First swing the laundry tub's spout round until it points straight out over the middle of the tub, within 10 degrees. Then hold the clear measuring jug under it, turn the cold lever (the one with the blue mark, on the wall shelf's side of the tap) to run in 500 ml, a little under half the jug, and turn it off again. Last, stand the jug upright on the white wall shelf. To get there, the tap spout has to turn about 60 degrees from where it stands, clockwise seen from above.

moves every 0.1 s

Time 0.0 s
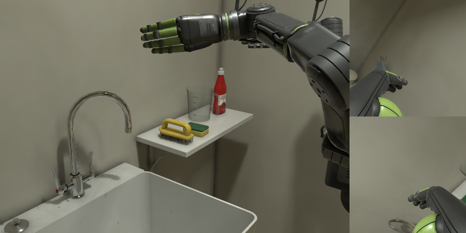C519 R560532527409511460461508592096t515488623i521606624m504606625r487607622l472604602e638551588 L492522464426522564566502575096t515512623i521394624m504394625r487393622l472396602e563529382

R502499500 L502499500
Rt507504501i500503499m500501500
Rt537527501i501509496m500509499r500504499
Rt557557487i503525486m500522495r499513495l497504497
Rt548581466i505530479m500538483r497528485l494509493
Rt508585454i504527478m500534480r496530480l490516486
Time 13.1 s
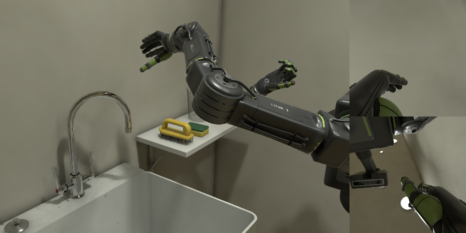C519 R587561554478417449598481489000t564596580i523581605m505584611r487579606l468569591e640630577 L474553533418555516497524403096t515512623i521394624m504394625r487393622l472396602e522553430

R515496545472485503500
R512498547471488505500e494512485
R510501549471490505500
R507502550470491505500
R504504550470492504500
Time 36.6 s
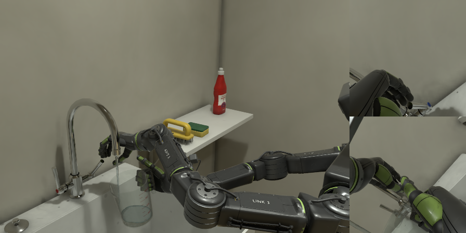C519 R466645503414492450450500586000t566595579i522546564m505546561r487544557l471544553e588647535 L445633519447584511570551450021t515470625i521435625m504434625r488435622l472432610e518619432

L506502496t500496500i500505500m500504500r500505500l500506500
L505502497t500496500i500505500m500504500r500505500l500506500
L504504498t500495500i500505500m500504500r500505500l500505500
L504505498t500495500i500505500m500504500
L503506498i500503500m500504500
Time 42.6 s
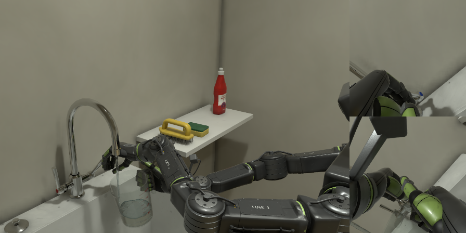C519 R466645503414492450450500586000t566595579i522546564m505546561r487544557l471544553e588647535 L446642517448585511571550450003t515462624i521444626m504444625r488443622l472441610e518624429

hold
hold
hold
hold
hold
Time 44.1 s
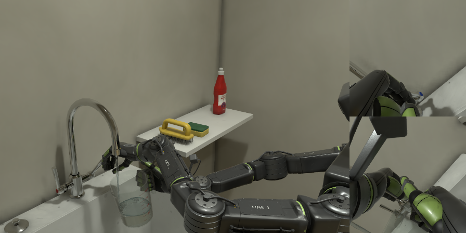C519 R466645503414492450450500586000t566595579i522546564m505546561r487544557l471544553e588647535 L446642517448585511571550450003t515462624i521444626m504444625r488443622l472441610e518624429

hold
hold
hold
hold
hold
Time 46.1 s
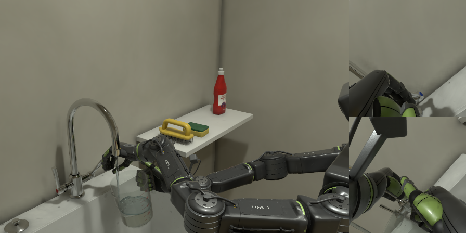C519 R466645503414492450450500586000t566595579i522546564m505546561r487544557l471544552e588647535 L446642517448585511571550450003t515462624i521444626m504444625r488443622l472441610e518624429

hold
hold
hold
hold
hold
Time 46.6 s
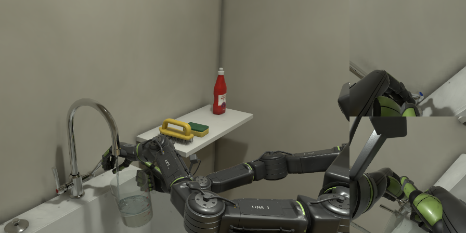C519 R466645503414492450450499586000t566595579i522546564m505546561r487544557l471544552e588647535 L446642517448585511571550450003t515462624i521444626m504444625r488443622l472441610e518624429

hold
hold
hold
hold
hold
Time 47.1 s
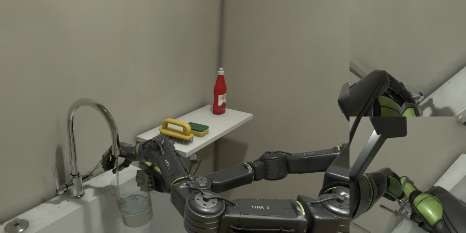C519 R466645503414492450450499586000t566595579i522546564m505546561r487544557l471544552e588647535 L446642517448585511571550450003t515462624i521444626m504444625r488443622l472441610e518624429

hold
hold
hold
hold
hold
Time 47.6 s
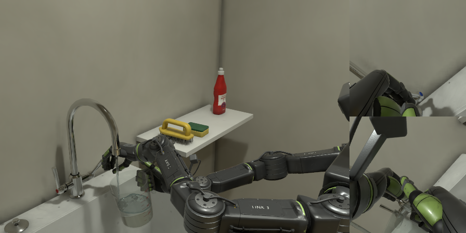C519 R466645503414492450450499586000t566595579i522546564m505546561r487544557l471544552e588647535 L446642517448585511571550450003t515462624i521444626m504444625r488443622l472441610e518624429

hold
hold
hold
hold
L498496503499500501500
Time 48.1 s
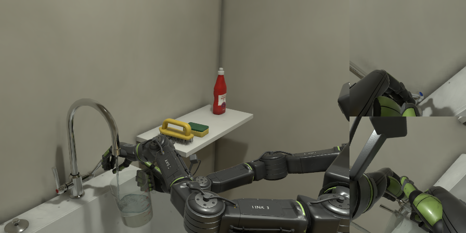C519 R466645503414492450450499586000t566595579i522546564m505546561r487544557l471544552e588647535 L446642517448585511571550450003t515462624i521444626m504444625r488443622l472441610e518624429

L494494506498500503500
L491492508496500506500
L490490509494500508500
L488490510493500509500m500494503
L486493510493500508500m500491504e502494519
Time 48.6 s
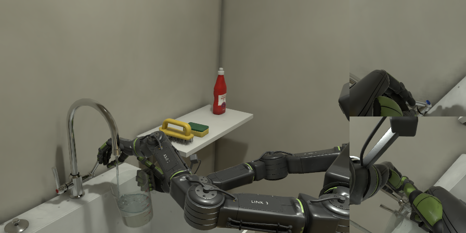C519 R466645503414492450450499586000t566595579i522546564m505546561r487544557l471544552e588647535 L441638520440580505566553447000t515462624i521444626m504451622r488443622l472441610e518622436

L486496510493501507500m500490505
L487499510494501507500m499489505
L487501509495500506500m499489504
L489503508496500504500
L490503507496500503500m500492503
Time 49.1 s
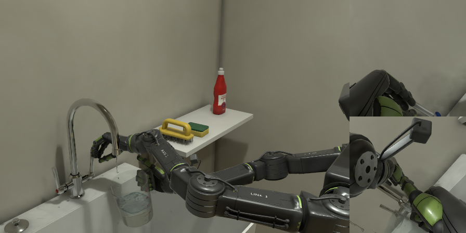C519 R466645503414492450450499586000t566595579i522546564m505546561r487544557l471544552e588648535 L433636525430571497559555440004t515462624i521444626m504443626r488443622l472441610e519621445

L492502505497500502500
L495503503498500501500
L496504502
Lm500488504
Lm500486505
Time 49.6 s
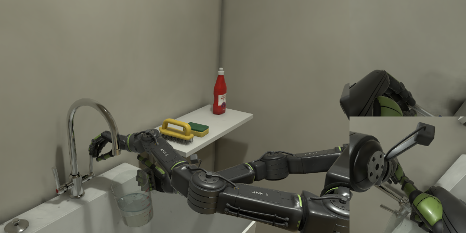C519 R466645503414492450450499586000t566595579i522546564m505546561r487544556l471544552e588648535 L432635526428569495557555439001t515462624i521444626m504449623r488443622l472441610e520621449

L498504500t500505500i500495500m500479505r500495500l500495500
L502504499t500516500i500484500m500471504r500488500l500484500
L506503497m500468503
L511500494m501470502r500490500
L517493493m500470501r500494500
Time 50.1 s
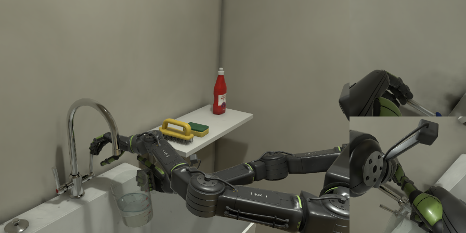C519 R466645503414492450450499586000t566595579i522546564m505546561r487544556l471544552e588648535 L435636525428569495557554439034t515477624i521429626m505428624r488431622l472426610e519621445

L522482495
R504496500 L526474498m499497500e501486490
R507494502 L529468500m499514501e502483493
R511493505499502501500 L530466501m500517501e503483496
R517490510499503502500 L530465501m500513500
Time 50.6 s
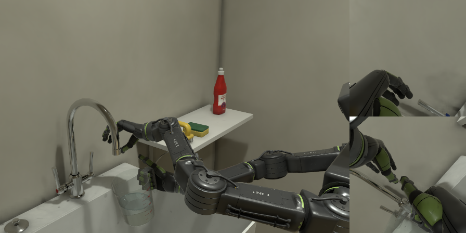C519 R468644504413491451451499587000t566595579i522546564m505546561r487544556l471544552e589648538 L448622524428570495557554439039t515478624i521428626m504421626r488427622l472425610e519614439

R523487514499504502500 L530466499
R530481518498505503500e512501531 L532466497
R536479520498506504500e514500533 L534466493m500501500
R538479520499507504500e515502530 L537467488
R538479521499507504500e515502527 L539468484499500500500
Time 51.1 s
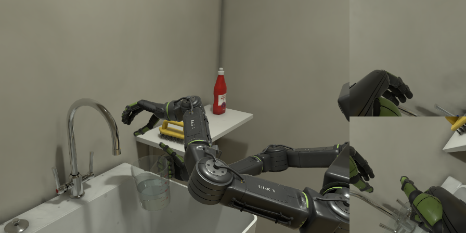C519 R484636514409486461461498592000t566595579i522545564m505546561r487544556l471544552e596650555 L465605521429570495557554439036t515478624i521428626m504427625r488427622l472425610e521605435

R538479522498507505500e516503525 L539468483
R538479523498508505500e516502523 L537470483
R538480524499508504500e516500522 L532474486
R538481525499509504500e516501520 L526479489
R537482525499510503500e515501517 L518485493
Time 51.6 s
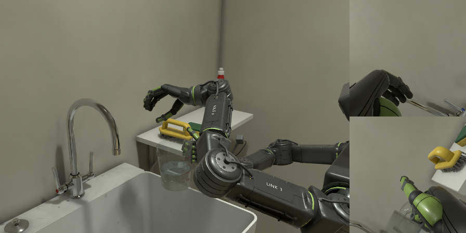C519 R505626528405480475475497597000t566595579i522545564m505546561r487544556l471544552e605650569 L483590513429570495557554438035t515478624i521428626m504427625r488427622l472425610e524597430

R537483525499511503500e515501516 L512491496
R537483526499512503500e514499515 L506495498
R537484527499512503500e514507511
R536484527500512503500e515521505 L501498500500500501500
R536486527500513502500e514530499
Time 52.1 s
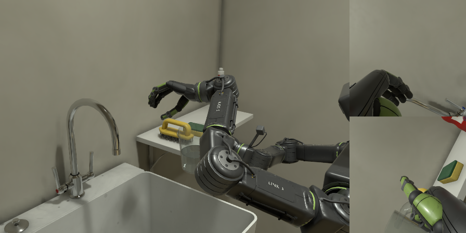C519 R525618543403478496497496600000t566595579i522545564m505546561r487544556l471544552e614654576 L486588512428570495557554438035t515478624i521428626m504427625r488427622l472425610e525595429

R536486528499513503500e513531495 L502499500
R535485528499513503500e512531493
R534485530500513502500e512525495
R534486532500514502500e511520496
R532486532500514503500e510518496
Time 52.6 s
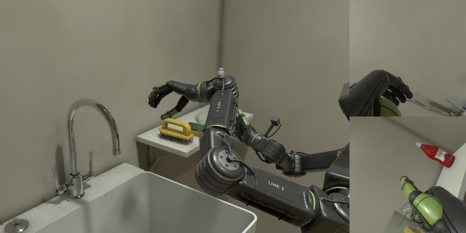C519 R544612560405476519521495598000t566595579i522545564m505546561r487544556l471544552e621668574 L486588512428570495557554438035t515478624i521428626m504427625r488427622l472425610e525596429

R531487533499513502500i501501496e510514498
R530487535499513502500e510511499
R529486536500513502500e510508501
R526487536500513501500
R524488537499512501500
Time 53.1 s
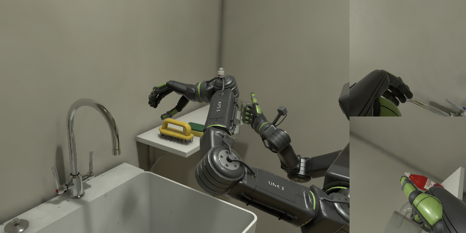C519 R558606579411475539541495591000t566595579i522545564m505546561r487544556l471544552e628672576 L486588512428569495557554438035t515478624i521428626m504427625r488427622l472425610e525596429

R520489541499512502500
R514491543500511502500
R505493544500510501500e512492512
R498496545499509501500e507491510
R491497544499507501500e502492506
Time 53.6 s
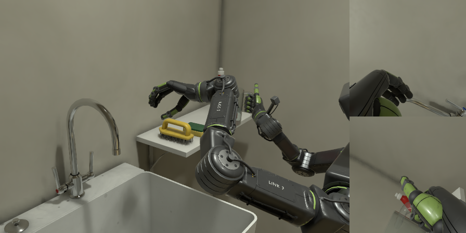C519 R565603606422475558560496580000t566595579i522545564m505546561r487544556l471544552e634669582 L486588512428569495557554438035t515478624i521428626m504427625r488427622l472425610e525596429

R485499542500506501500e497493503
R483500540500505501500e494492502
R483503536500504501500e492493501
R484507528500503501500e493496499
R486511519e494498498
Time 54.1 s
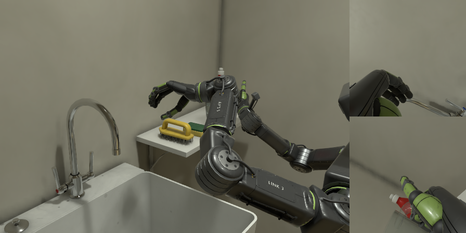C519 R556605627428474564567495574000t566595579i522545564m505546561r487544556l471544552e632665583 L486588512428569495557554438035t515478624i521428626m504427625r488427622l472425610e525596429

R488514513
R489515509
R493512505
R497509501
R500506499
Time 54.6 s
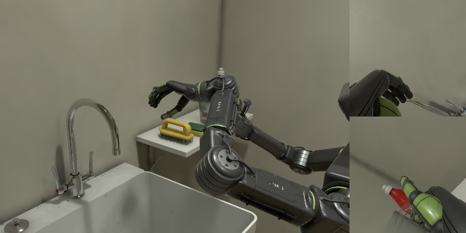C519 R551614633428475564567495574000t566595579i522545564m505546561r487544556l471544552e632667582 L486588512428569495557554438035t515478624i521428626m504427625r488427622l472425610e525596429

R501504499
R501502499
hold
R499501500
hold
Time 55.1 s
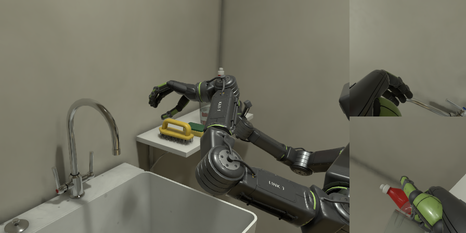C519 R552615632428474564567496574000t566595579i522545564m505546561r487544556l471544552e632668581 L486588512428569495557554438035t515478624i521428626m504427625r488427622l472425610e525596429

hold
R500500499
L500500499
L499500498
hold
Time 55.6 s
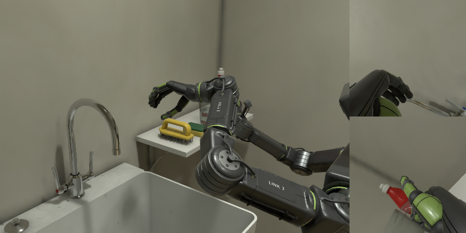C519 R552615632428475564567497574000t566596578i523545564m505546561r487544557l471543552e632668581 L486588512428569495557554438035t515478624i521428626m504427625r488427622l472425610e525596429

R500500499501501500500
hold
hold
R500498500500500500500
hold
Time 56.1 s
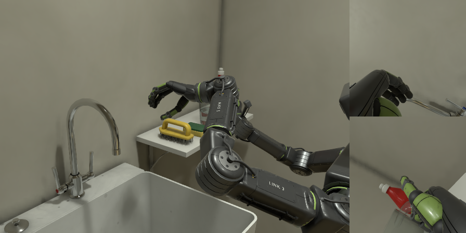C519 R551615633428475565567498574000t566596578i523545564m505546561r487544557l471543552e631668581 L486588512428569495557554438035t515478624i521428626m504427625r488427622l472425610e525596429

R501498499
hold
R501498499500500500500
hold
hold
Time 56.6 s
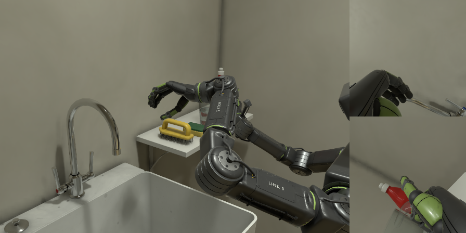C519 R551615632428476565567498574000t566596578i523545564m505546561r487544557l471543552e631668581 L486588512428569495557554438035t515478624i521428626m504427625r488427622l472425610e525596429

hold
hold
Ri500501500m500501500r500500501l500499502
Ri500505518m500503522r501502521l500500516
Ri500522534m500522541r500519540l498516534
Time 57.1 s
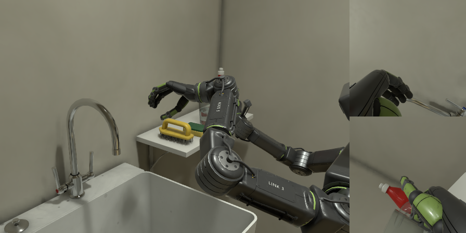C519 R551615632428475565567498574000t565595579i523545569m505545567r488543562l471542557e631668581 L486588512428569495557554438035t515478624i521428626m504427625r488427622l472425610e525596429

Ri500534535m500536544r499533543l498523533
hold
Ri501515506
Ri501505502m500507502r500507502l499506502
hold
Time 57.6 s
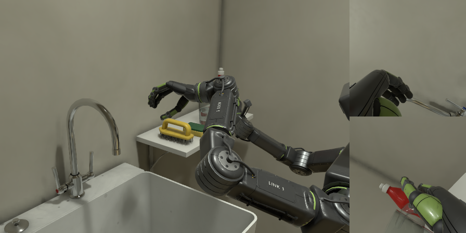C519 R551615632428475565567498574000t565595579i523579604m505582611r487576605l469565591e631667581 L486588512428569495557554438035t515478624i521428626m504427625r488427622l472425610e525596429

hold
hold
hold
hold
hold
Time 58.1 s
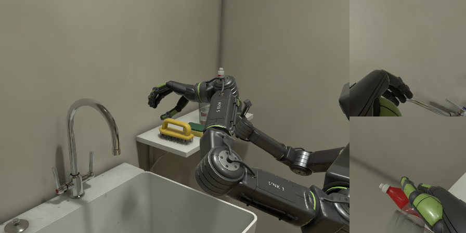C519 R551615632428475565567498574000t565595579i523580605m505584611r487578606l469568591e631667581 L486588512428569495557554438035t515478624i521428626m504427625r488427622l472425610e525596429

hold
hold
hold
R503500499501500500500t499501501
R508501498502501500500
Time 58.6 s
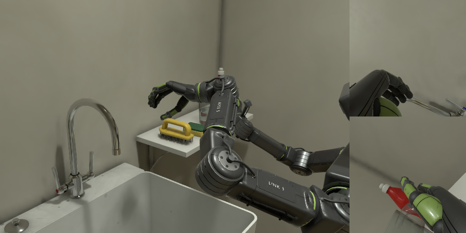C519 R552615632428475565567497574000t565596580i523580605m505584611r487578606l469568591e632668581 L486588512428569495557554438035t515478624i521428626m504427625r488427622l472425610e525596429

R515501496
R523499494
R528498493t502499500
R530497492
R530495492e524503506
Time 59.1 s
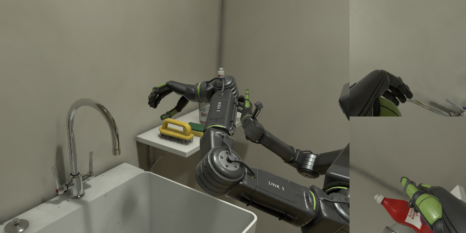C519 R564615629428475565568496573000t565596580i523580605m505584611r487578606l469568591e642672583 L486588512428569495557554438035t515478624i521428626m504427625r488427622l472425610e525596429

R531491492t500500499
R532488491t501499500
R532485491t499500500
R527486493t499500500
R518490495
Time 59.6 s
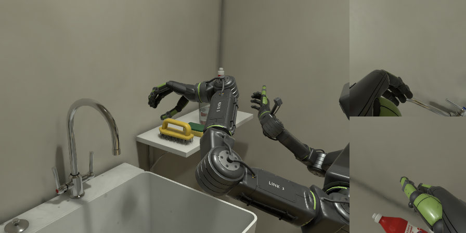C519 R581609625428474565568496574000t565595580i523580605m505584611r487578606l468568591e653671586 L486588512428569495557554438035t515478624i521428626m504427625r488427622l472425610e525596429

R510494497
hold
hold
hold
hold
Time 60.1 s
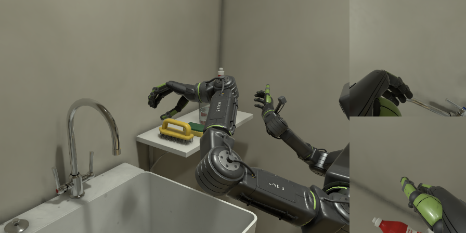C519 R583608624428474565568496573000t564596580i523580605m505584611r487578606l468568591e655671586 L486588512428569495557554438035t515478624i521428626m504427625r488427622l472425610e525596429

hold
R500499499
hold
hold
hold
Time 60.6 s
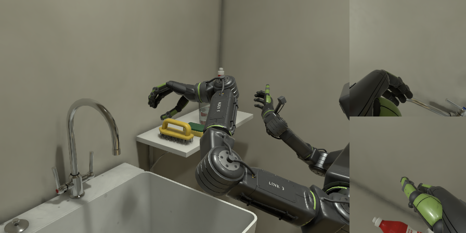C519 R583608624428474565568496573000t564596580i523580605m505584611r487578606l468568591e654671586 L486588512428569495557554438035t515478624i521428626m504427625r488427622l472425610e525596429

hold
hold
hold
hold
hold
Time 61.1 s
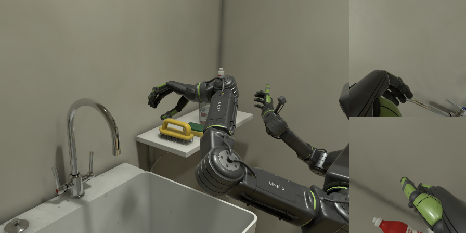C519 R583608624428474565568496573000t564596580i523580605m505584611r487578606l468568591e654671586 L486588512428569495557554438035t515478624i521428626m504427625r488427622l472425610e525596429

hold
hold
hold
hold
hold
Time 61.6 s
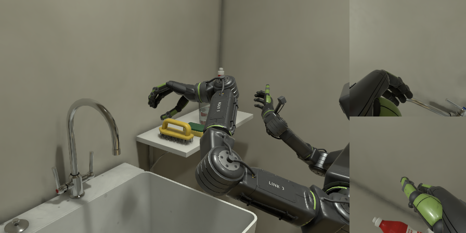C519 R583608624428474565568496573000t564596580i523580605m505584611r487578606l468568591e654671586 L486588512428569495557554438035t515478624i521428626m504427625r488427622l472425610e525596429

hold
hold
hold
hold
hold
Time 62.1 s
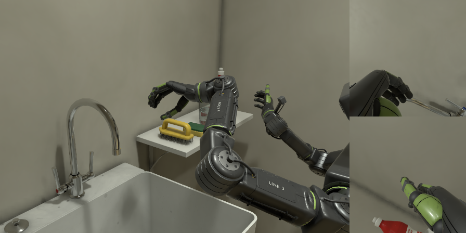C519 R583608624428474565568496573000t564596580i523580605m505584611r487578606l469568591e654671586 L486588512428569495557554438035t515478624i521428626m504427625r488427622l472425610e525596429

done
